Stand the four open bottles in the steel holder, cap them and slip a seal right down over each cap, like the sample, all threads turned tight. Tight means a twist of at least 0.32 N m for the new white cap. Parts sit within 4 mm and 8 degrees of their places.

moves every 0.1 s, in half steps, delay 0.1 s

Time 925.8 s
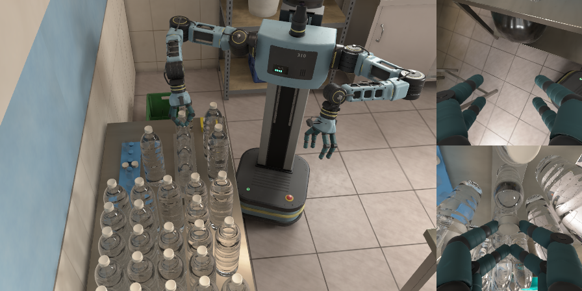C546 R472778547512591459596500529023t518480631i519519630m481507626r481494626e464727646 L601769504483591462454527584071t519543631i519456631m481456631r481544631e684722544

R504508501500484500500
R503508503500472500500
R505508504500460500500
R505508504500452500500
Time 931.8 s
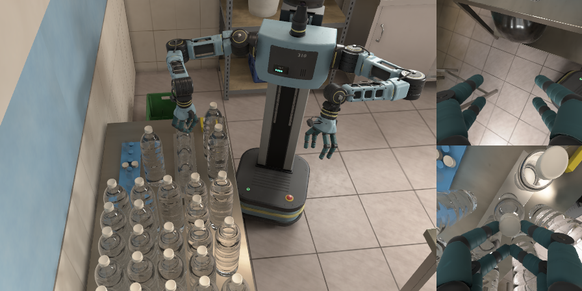C546 R474784547500600500581500558022t518482630i519520630m481505626r481496626e463740622 L601769504483591462454527584071t519543631i519456631m481456631r481544631e684722544

R478510497500646500500i500456471
R477510501500646500500
R477510505498646499500
R477510512498646499500
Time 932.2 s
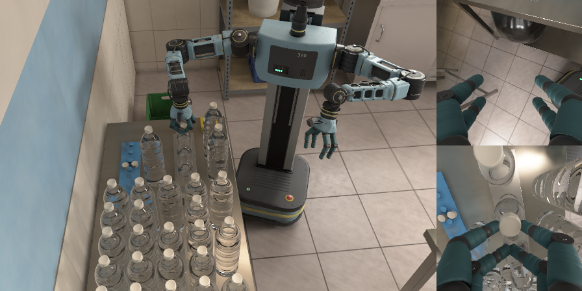C546 R470784546500600501598500482022t519482630i519520630m481505626r481496626e463740621 L601769504483591462454527584071t519543631i519456631m481456631r481544631e684722544

R480510517500646500500
R483510520500646500500
R487510521500646500500
R493510523499646502500
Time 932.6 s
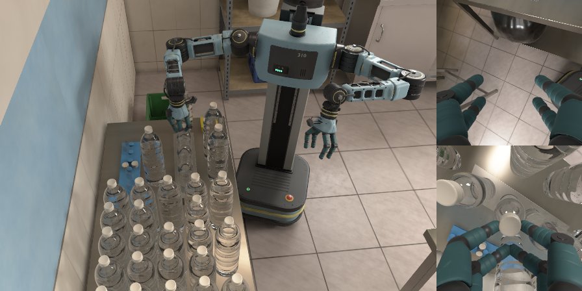C546 R467784548501600500555500416022t519482630i519520630m481505626r481496626e463740623 L601769504483591462454527584071t519543631i519456631m481456631r481544631e684722544

R497510524501644503500
R500510525502646501500
R505510525502646501500
R509510524502646501500
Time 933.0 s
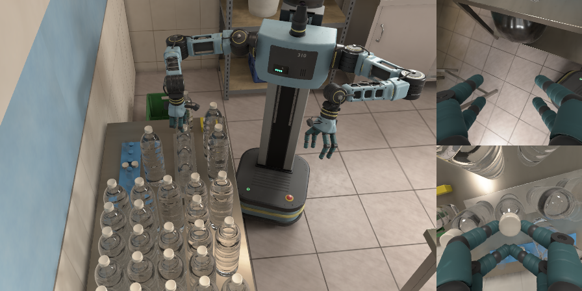C546 R467785551501600499477500403022t519482630i519520630m481505626r481496626e462739627 L601769504483591462454527584071t519543631i519456631m481456631r481544631e684722544

R514510521502644501500
R519510519502644501500
R522510515503644499500
R524510510503646499500
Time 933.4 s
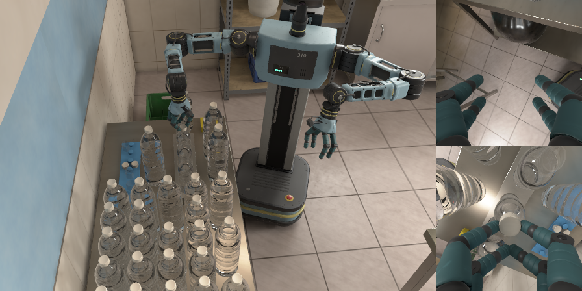C546 R469785554500600499414499449022t519482630i519520630m481505626r481496626e462737631 L601769504483591462454527584071t519543631i519456631m481456631r481544631e684722544

R523510505503646499500e499500496
R525510500503646499500i501456470e499500489
R524510497503642499500
R521510494503626499500
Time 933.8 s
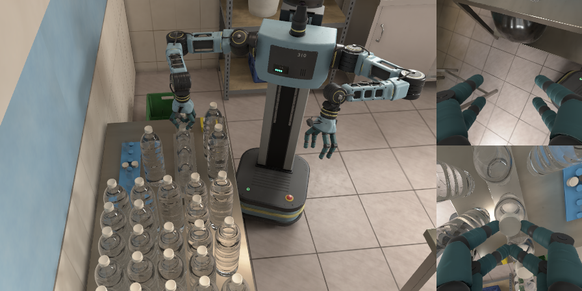C546 R472785555499600499404500527022t519482630i519520630m481505626r481496626e462737631 L601769504483591462454527584071t519543631i519456631m481456631r481544631e684722544

R515510492503604497500
R510508495503568497500
hold
R504508501501514498500
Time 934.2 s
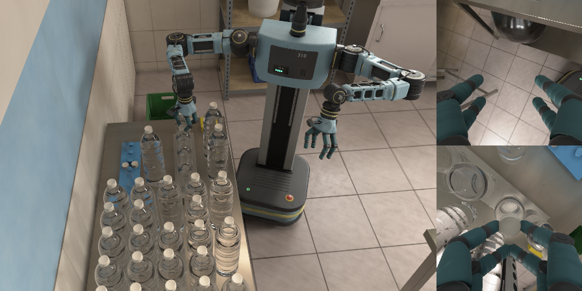C546 R475785553499600500431500573022t519482630i519520630m481505626r481496626e462737629 L601769504483591462454527584071t519543631i519456631m481456631r481544631e684722544

hold
hold
Ri501456470
R501504503t500516494i501475489m500485491r500515491
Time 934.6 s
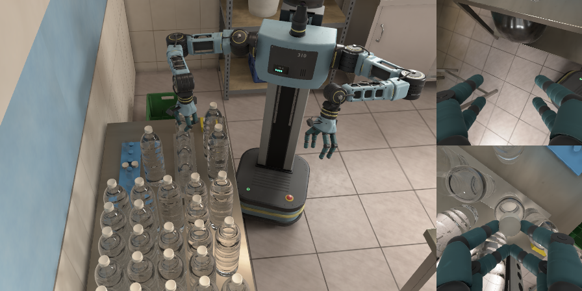C546 R475785553499600499434500575022t519482630i519520630m481505626r481496626e462737629 L601769504483591462454527584071t519543631i519456631m481456631r481544631e684722544

R501498503t499500500i500501500m500499500r500499500
R499494502t500498500i500502500m500502500r500498500
R499494502t500496500i500504500m500504500r500496500
Rt500490500i500509500m500515502r500485502
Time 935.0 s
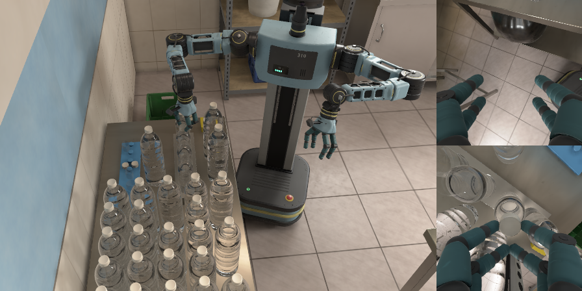C546 R475785553500600500434500575027t519479630i519523630m481507627r481493626e462737629 L601769504483591462454527584071t519543631i519456631m481456631r481544631e684722544

Rt500488500i500511500m500518503r500482503
R501496503500486500500t500491501i500506501m500517504r500482504
R498496506500462500500t500498501i500501501m500512503r500487503
R493498508500428500500m500507502
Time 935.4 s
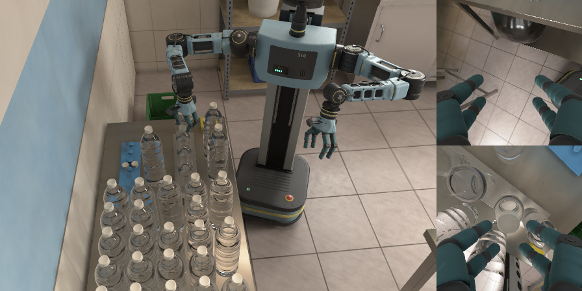C546 R475784554500600500431500573047t519468631i519532631m481524630r481476629e462737629 L601769504483591462454527584071t519543631i519456631m481456631r481544631e684722544

R486498510500396500500m500504501
R482498509500374500500m500503500r500498501
R479498506500362500500
R478500504500358500500r500499500
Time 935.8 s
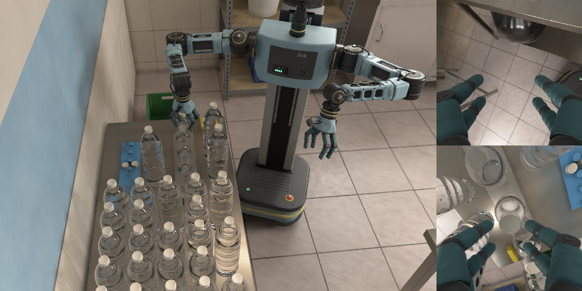C546 R472784555500600500403500525044t519470631i519530631m481529631r481471631e462737630 L601769504483591462454527584071t519543631i519456631m481456631r481544631e684722544

R479500500500356500500
R481500494498356499500
R482498490498356499500
R486498485498356499500
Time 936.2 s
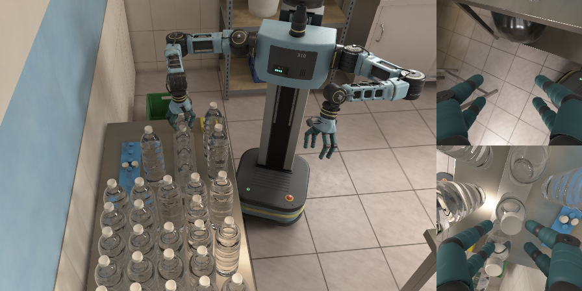C546 R469784554501600500415501448043t519470631i519530631m481530631r481470631e462737630 L601769504483591462454527584071t519543631i519456631m481456631r481544631e684722544

R488498484499356502500
R493498481499356502500e500506479
R496498480499356502500
R503498478500356500500
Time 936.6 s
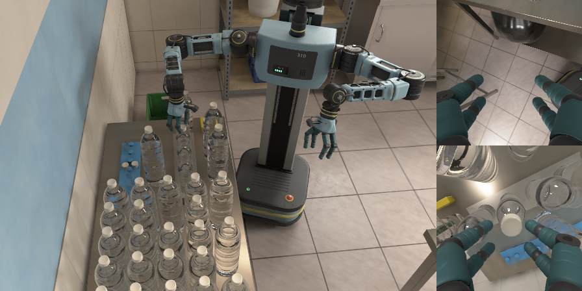C546 R466784551500600500479500402043t519470631i519530631m481530631r481470631e462738628 L601769504483591462454527584071t519543631i519456631m481456631r481544631e684722544

R507500479500356500500
R512500481500356500500
R514500483498356499500
R517498486498366499500
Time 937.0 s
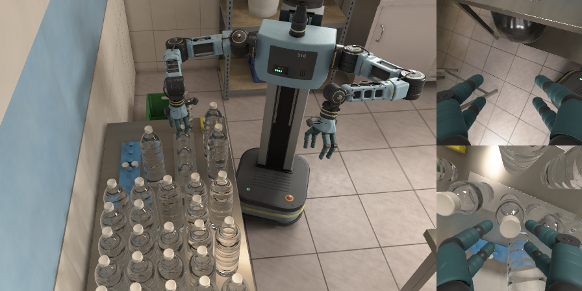C546 R467784548500600501547500412043t519470631i519530631m481530631r481470631e462739624 L601769504483591462454527584071t519543631i519456631m481456631r481544631e684722544

R516498490498384499500
R514498494500416500500
R509498499500452500500
hold
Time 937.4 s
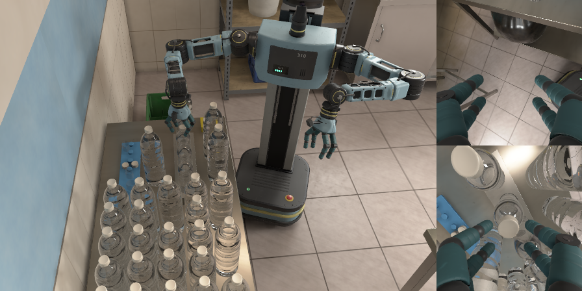C546 R469784546500600500593500464043t519470631i519530631m481530631r481470631e463740621 L601769504483591462454527584071t519543631i519456631m481456631r481544631e684722544

hold
hold
hold
R499500497t500506500i500493500m500494500r500506500
R497498495t500512500i500487500m500488500r500512500
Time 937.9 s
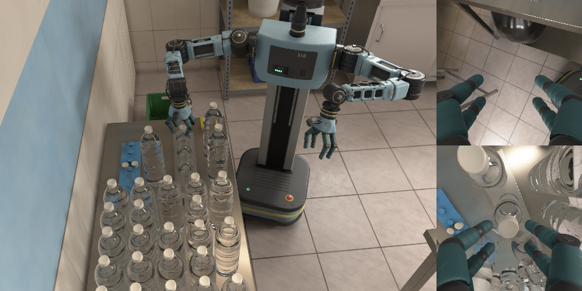C546 R470784546500600500595500469043t519470631i519530631m481530631r481470631e463741621 L601769504483591462454527584071t519543631i519456631m481456631r481544631e684722544

R497498495t500512500
Rt500511500m500488500r500512500
Rt500499499i500499499m500495500r500505500
Rm500495500r500505500
